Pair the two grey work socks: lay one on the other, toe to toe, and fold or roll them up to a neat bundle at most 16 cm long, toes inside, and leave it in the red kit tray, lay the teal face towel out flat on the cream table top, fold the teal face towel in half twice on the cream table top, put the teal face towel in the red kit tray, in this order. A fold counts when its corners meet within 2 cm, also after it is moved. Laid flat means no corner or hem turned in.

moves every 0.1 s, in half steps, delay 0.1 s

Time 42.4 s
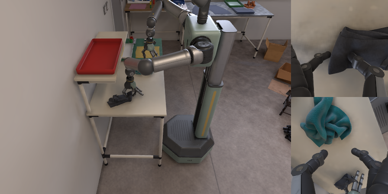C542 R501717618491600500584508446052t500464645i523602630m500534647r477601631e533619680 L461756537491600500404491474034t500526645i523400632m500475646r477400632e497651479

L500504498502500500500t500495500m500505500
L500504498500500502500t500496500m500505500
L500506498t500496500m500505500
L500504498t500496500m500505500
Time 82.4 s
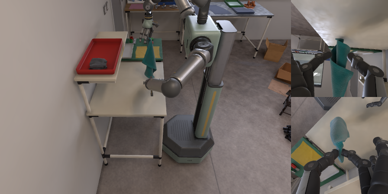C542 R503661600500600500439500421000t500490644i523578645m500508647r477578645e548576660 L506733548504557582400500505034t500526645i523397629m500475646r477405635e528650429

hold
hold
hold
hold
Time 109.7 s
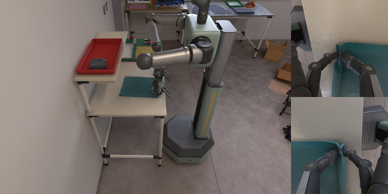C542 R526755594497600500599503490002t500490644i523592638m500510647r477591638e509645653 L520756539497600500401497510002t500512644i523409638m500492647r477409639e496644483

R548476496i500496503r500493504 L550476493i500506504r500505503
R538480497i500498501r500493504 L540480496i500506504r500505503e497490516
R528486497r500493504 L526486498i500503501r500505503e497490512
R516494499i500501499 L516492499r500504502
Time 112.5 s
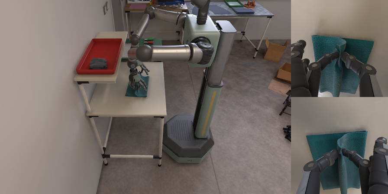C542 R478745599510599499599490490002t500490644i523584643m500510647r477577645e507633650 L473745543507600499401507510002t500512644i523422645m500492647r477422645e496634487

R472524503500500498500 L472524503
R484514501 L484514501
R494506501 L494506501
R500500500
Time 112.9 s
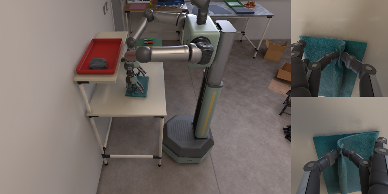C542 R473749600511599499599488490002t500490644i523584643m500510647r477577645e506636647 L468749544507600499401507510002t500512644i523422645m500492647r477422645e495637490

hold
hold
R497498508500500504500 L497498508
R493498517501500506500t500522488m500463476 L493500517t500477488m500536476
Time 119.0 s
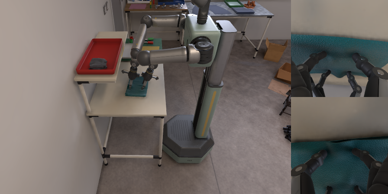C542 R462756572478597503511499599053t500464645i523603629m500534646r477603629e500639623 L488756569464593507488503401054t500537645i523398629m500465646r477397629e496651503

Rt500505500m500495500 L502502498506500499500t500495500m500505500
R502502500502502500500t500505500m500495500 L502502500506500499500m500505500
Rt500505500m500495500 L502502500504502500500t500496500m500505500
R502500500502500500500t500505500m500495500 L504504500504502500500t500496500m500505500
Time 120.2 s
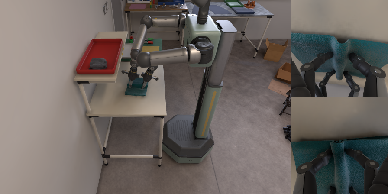C542 R461756572478597505511497599026t500477645i523603629m500521646r477603629e500639621 L488755569464592513486509401031t500529644i523398629m500480647r477397629e495650498

Rt500505500m500495500 L504504502m500505500
Rt500505500 Lt500496501m500505500
Rt500505500m500495500 Lt500496500m500505500
Rt500505500m500495500 Lt500495500m500505500
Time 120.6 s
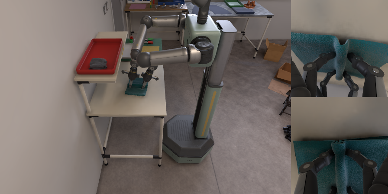C542 R461756572478597505511497599018t500481645i523603629m500517647r477603629e500639621 L488755569464592514486509401023t500526645i523398629m500485647r477397629e495650498

Rt500505500m500495500 Lt500495500m500506500
Rt500506500m500494500 Lm500506500
Rt500504500m500494500 Lt500496500m500506499
R502502502t500501499m500496499 Lt500496500m500507499
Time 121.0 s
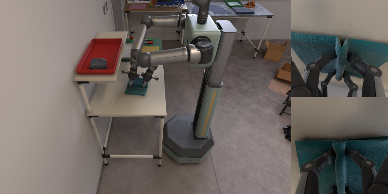C542 R461755572478597505511497599013t500484646i523603629m500515648r477603629e500639621 L488755569464592514486509401014t500522645i523398629m500490647r477397629e495650498

Rt500512495i500497502m500482492r500497502 Lt500496500
Rt500522490i500494505m500469483r500495504 Lt500501500m500506499
Rt500528486i500494505m500462477r500494505 Lt500499499m500504498
Ri500494505m500465478r500494505 Lt500488496i500503503m500518491r500502502
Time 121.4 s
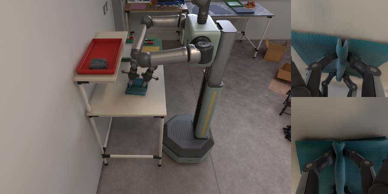C542 R461756572478597506511497599006t500487645i523598633m500510646r477598632e500639621 L488755569464592514486509401012t500522645i523398629m500493647r477397629e495650498

Rt500525487i500494505r500494505 Lt500479492i500506505m500530481r500505504
Ri500493505r500493505 Lt500474489m500535475r500507506
R502500502i500493504r500493504 Li500506505r500506505
R504496502i500493504r500493504 L506498499i500506505m500534476r500506505
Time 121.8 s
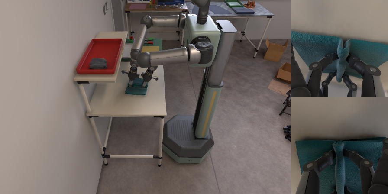C542 R461756572478597506511497599005t500487645i523590639m500510646r477590638e500639621 L488755569464592514486509401006t500519644i523403634m500495646r477403634e495650498

R506488499i500493504r500493504 L508490497i500507505r500506505
R510476497i500493504r500494503 L512478495i500507505r500506504
R511466493i500493504r500494503 L513468493
R513462493i500494503r500495503 L515462493i500504503r500504502
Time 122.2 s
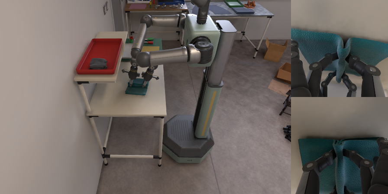C542 R463751571478597506511497599005t500487645i523582643m500510646r477583642e500636622 L490752568465592514486510402006t500519644i523411640m500495646r477410639e495648497

R513464493r500496502 L513464493r500505503
R510474495i500497501r500496502 L510474495i500501501r500506503
R506484497 L506484495i500499499r500506503
R504492498 L504492498
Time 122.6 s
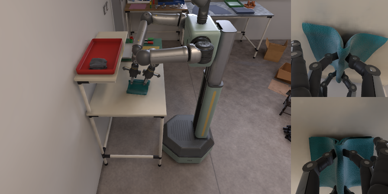C542 R465746570478597506511497599005t500487645i523578645m500510646r477578644e500632622 L492746567465592514486510402006t500519644i523413641m500495646r477417643e495644495

Lr500505502
R502498500
Lr500504502
R502498500 L504498500
R506492495496498500500 L506492497498498498500
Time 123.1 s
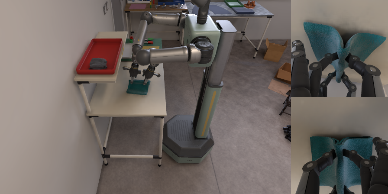C542 R465745570478597506511497599005t500487645i523577645m500510646r477578645e500632622 L492746566465592514486510402006t500519644i523416643m500495646r477422645e495644495

R511482491490496499500 L512482495496496496500
R519470486482492496500 L519470490491494495500e500472518
R524460482471490495500m500466479 L527458486487490493500e501446534
R530446479461488495500 L530442481481488494500e507414556
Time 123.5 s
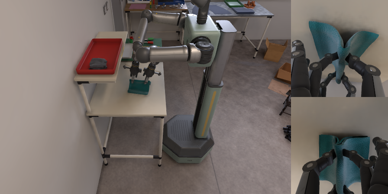C542 R468740566480598492506510599005t500487645i523577645m500510645r477578645e502630632 L495740564468594508490505401006t500519644i523416643m500495646r477423645e495637500

R532436481456486498500 L532436481473486494500e517400575
R531440487456486498500 L529442489469486495500e526408586
R526456498460490498500 L524456500472488497500e530434584
R517478514470494499500 L517478514478490498500e532458583
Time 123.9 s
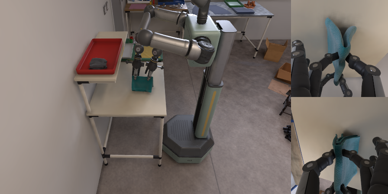C542 R474728563484591461498539592005t500487645i523577645m500509645r477578645e510630654 L501728562471595486499485401006t500519644i523416643m500496646r477423645e500618517

R511500529480496500500 L513500529486494499500e529480578
R508522543492498501500 L508522543e520508564
R505534554504500500500 L505534554504500500500e510528545
R503538560512502499500 L505538560514504499500
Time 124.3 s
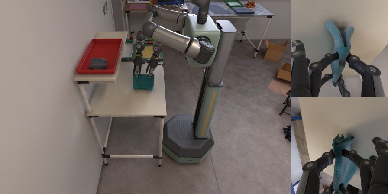C542 R476731572484588454496546589005t500487645i523577645m500509645r477578645e516634665 L503731571472594480501480402006t500519644i523416643m500496645r477423645e505619531

R504536564518504498500 L506536564520506498500e495544512
R504534564524504500500 L506534564522506500500e490544501
R504534566528504499500 L506538566528508499500e487546491
R504536562532504499500 L506538564532510499500e482556476
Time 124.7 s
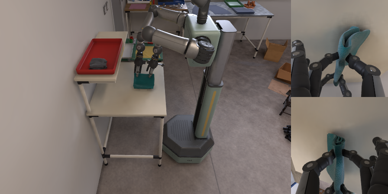C542 R477740587484594470499531595005t500487645i523577645m500510645r477578645e517633666 L504740586473596497496496400006t500519644i523416643m500495646r477423645e503628532

R503538560536506499500 L505538560534510499500e479562466
R503536556538506499500e472510458 L505538556534508499500
R503534550538506501500e472520458 L505536552534508499500
R504530542532506499500 L506530542530508499500
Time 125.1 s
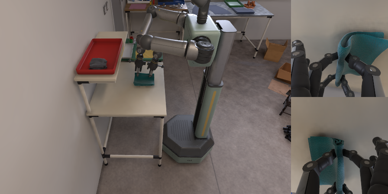C542 R477748600484599496504504600005t500488645i523577645m500510646r477578645e512634659 L504748599474594521490519402006t500518644i523416643m500495646r477423645e500639527

R503522532526504500500 L505522532524508500500
R502514520518502500500 L506516522518506500500
R501506510510502501500 L503508512512502501500
R502502504506502499500
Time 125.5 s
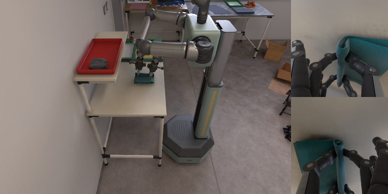C542 R477752606485598510506491599005t500488645i523577645m500511646r477578645e509636653 L504752605475591534487532406006t500518643i523416643m500495646r477423645e499644523

L504500500
Rm500465478
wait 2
R500498500t500522488i500501499m500467480r500501500 L504498500t500480491i500497498m500532478r500499499
R500496502t500509494i500510495m500483490r500509496 L504498502t500490496i500493495m500515489r500490495
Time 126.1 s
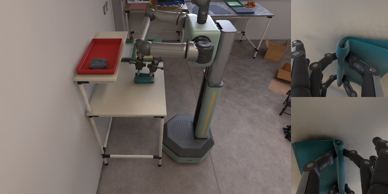C542 R478752606485598511506490599005t500488644i523577645m500511646r477578645e508636652 L504752605475590535487532406006t500518643i523416643m500495646r477423645e499644523

R500494504t500490500i500517491m500507499r500518490 L502496504t500506501i500485489m500489499r500483490
R503492506t500481501i500520488m500519501r500515491 L503494506t500513501i500487490m500477500r500478486
R503492508t500480501i500515489m500520501r500513491 L503492508t500516502m500476500r500485489
R503490508498498500500t500483500i500510492m500518501r500510492 L503490508t500515501i500493495m500480500r500490492
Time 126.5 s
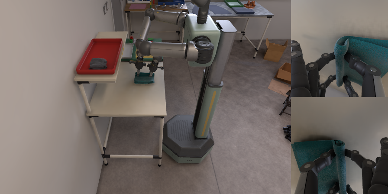C542 R478751608485598511506490599026t500478645i523595635m500521646r477594636e509635654 L505751606475590535487532406025t500524644i523408638m500481646r477404634e499644524

R503486508494498501500t500493500m500506500 L503486506492498501500t500512501m500492500e505504516
R503482506490498501500t500501500m500498500 L501480506482496504500t500507501i500495496m500501501e513512533
R505476506482498500500r500502498 L503476506472492505500t500503501i500496497e523506558
R504472504478496500500 L503472506464488505500t500496500i500496497m500504500e536498581
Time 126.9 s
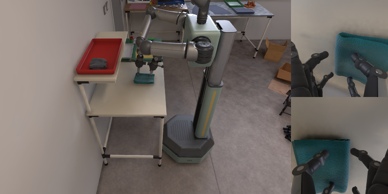C542 R478748609485599505505496600045t500468645i523603629m500530647r477602630e514633662 L505748608473593526488524404049t500536645i523404635m500469647r477398629e502645531

R502476502480496502500 L504474504468490505500t500494500e535492573
R502482500486498501500 L504482502478492504500i500496496e526508548
L500490496488496503500e514514523
R499496494498500500500 Li500496496
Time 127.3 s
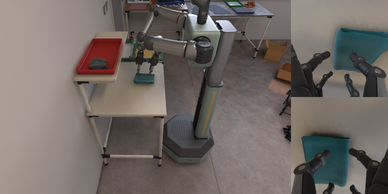C542 R478744610484598492503508600040t500470645i523603629m500528647r477602629e519632669 L505744609470595505494504400042t500531645i523401633m500472646r477398629e507646542

Li500498498
L502496500500500500500
R504498500
L504498500i500495495
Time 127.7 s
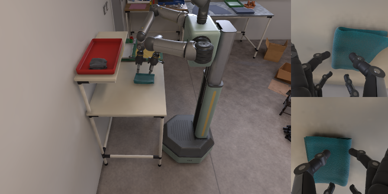C542 R478744609484598492503509600040t500470645i523603629m500528647r477602629e519632669 L505744608470595505494503400041t500530645i523403634m500472646r477398629e507646542

hold
L502500496
L501500494
R504498498
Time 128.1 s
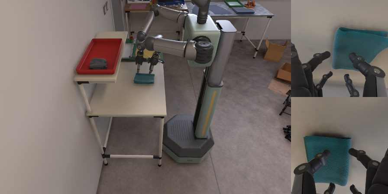C542 R478744610484598492503509600040t500470645i523603629m500528647r477602629e519632669 L505744608470595505494503400041t500530645i523402634m500472646r477398629e507646542

hold
hold
hold
R501504506 L502502500
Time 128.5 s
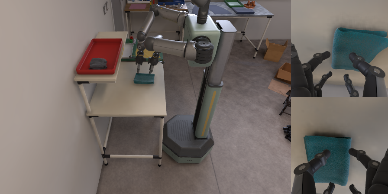C542 R478744610484598492503509600040t500470645i523603629m500528647r477602629e519632669 L505744608470595505494503400041t500530645i523402633m500472646r477398629e507646542

R501510514 L502510502
R504522520e509522513 L502522504e504532502
R502532520e511536515 L502530504e504548496
R501536514e505536510 L500536502e506542499
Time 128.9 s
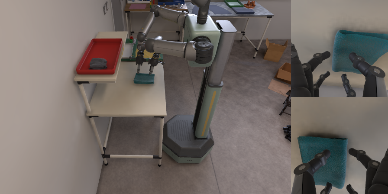C542 R478749614484598492503509600040t500470645i523603629m500528647r477602629e521637672 L505749609470595504494503400041t500530645i523402633m500472646r477398629e508652542

R503536506 L500536500e506536497
R502528500 L502528498
R502516496t500502500m500498500 L502518498t500497499m500501500
R501506494t500505500m500495500 L504508496502500500500t500494500m500505500
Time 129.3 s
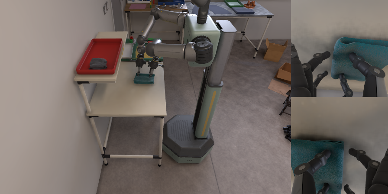C542 R478755614484598492503509600039t500471645i523603629m500528647r477602629e521641672 L505755609470595504495502400040t500530645i523402633m500472646r477398629e509657542

Rt500505500 L501506494504500500500t500495500
R502502496502500500500t500505500m500495500 L501506494506502499500m500505500
R501502494t500505500m500495500 L502506496t500496500m500505500
R501502494t500505500m500495500 L502506496506500499500t500496500m500505500
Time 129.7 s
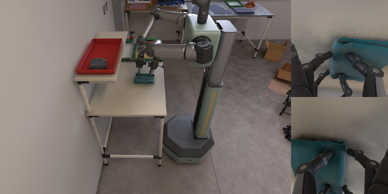C542 R478755613484598492503508600029t500476645i523603629m500522647r477602629e520641671 L505755608469595506494504400030t500525644i523402633m500478646r477398629e508657540

R502502496t500505500m500495500 L501506494m500505500
R502502496504500500500t500504500m500495500 L501506494506500497500t500496501m500505500
R502502496t500505500m500495500 L501506494506502497500m500505500
R501502494m500495500 L503506494506502499500t500497501m500505500
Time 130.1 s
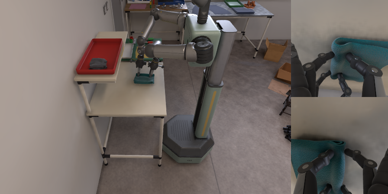C542 R478755612484598493503508600020t500479645i523603629m500517647r477602629e519641670 L505755607470595508493506400022t500522644i523402633m500482647r477398629e506657537

R501502494t500505500m500494500 L501508494t500502501m500506500
R502502496 L501508494504500500500
R502504496t500504500m500493499 L501508494506502497500m500507499
R501504494504502498500t500504499m500491497 L501508492t500504501m500508499
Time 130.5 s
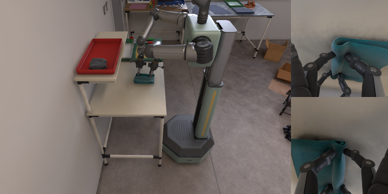C542 R478755611484598493503507600016t500482645i523603629m500516648r477602629e519641669 L505755606470595510492508401019t500520644i523402633m500484648r477398629e505657535

R501504494t500513495i500497502m500477489r500496504 L501508490504500500500m500508499
R501504494502500500500t500521490i500494505m500465480r500494505 L503508490504500500500m500508499
R501502494t500523489i500494505m500464478r500494505 L503506490504502500500m500508499
R502502496502500500500t500522489i500494505m500468480r500494505 Lm500508499
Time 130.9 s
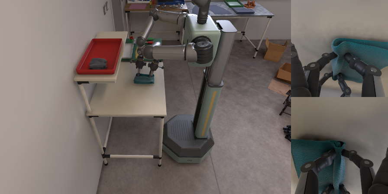C542 R478755610484599494503506600005t500486644i523598633m500509645r477597634e517641668 L505755605470594513492511401013t500519643i523402633m500489648r477398629e504657533

Ri500494505r500494505 L501508492m500509498
Ri500493505r500493505 Lt500498500i500496496m500512494r500501501
Ri500493505r500494504 Lt500489497i500498498m500526486r500505504
Lt500480492i500501501m500536476r500506505
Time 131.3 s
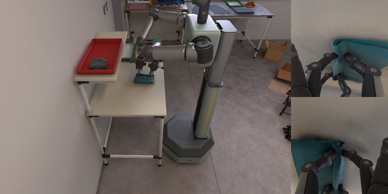C542 R478755610484599495504506600005t500486643i523591639m500509645r477590639e517641667 L505755605470594513492511401008t500518643i523403634m500493647r477399630e504657532

Ri500495503r500495503 Lt500479491i500504503m500537474r500506505
R500500498i500497502r500495503 L504504496i500505503m500536475r500506505
R500492496r500495503 L503496494i500505504r500506505
R501480494i500498501 L503484492i500506504r500507505
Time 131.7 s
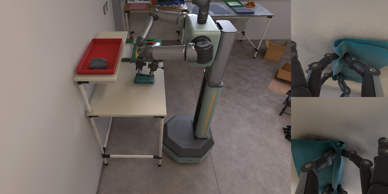C542 R478754610484599495503506600005t500486643i523587641m500509645r477585642e517641667 L505754604470594513492511401005t500516643i523408638m500494647r477406636e504657532

R501464490i500499500r500497501 L503468488i500507504r500507504
R501456488 L503458486i500504503r500504503
R501462488i500498501r500498501 L503462490i500504502r500505503
R501474492i500496502r500496502 L503474492i500503502r500505503
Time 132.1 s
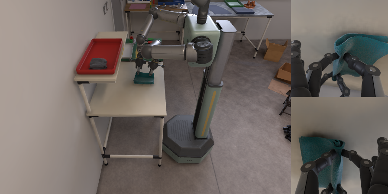C542 R478747608484599495504506600005t500486643i523585642m500509645r477582643e517637667 L504747602470594513492511401005t500517643i523414642m500494647r477412641e502653529

R502488498 Li500501500r500502501
Rr500498501 L502496498i500501501r500502501
Ri500498501r500499500 Lr500502501
Ri500498501r500499500
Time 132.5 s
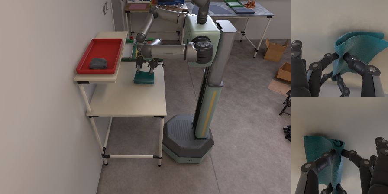C542 R478746608484599495504506600005t500486643i523581644m500509645r477579645e517636667 L504746602470594513492511401005t500517643i523415643m500495647r477416643e502652529

Li500498498r500502501
Rr500499500 Li500496497
R501492492i500499500 L501494494i500497498r500502501e498490498
R501486486 L503486488i500502501e493478493
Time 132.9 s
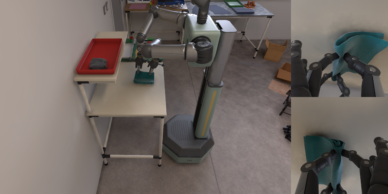C542 R478745607484599495504506600005t500486643i523579645m500509645r477577645e517636667 L504745601470595513492511401005t500517643i523413641m500495647r477418644e501651529

R500474474i500499500 L502474478e489462485
R500460460498500502500i500499500 L501462468502500500500e486448475
R499446446 L500448456i500502501r500501500e487430469
R500436436498498502500 L501436448i500502501e488424461
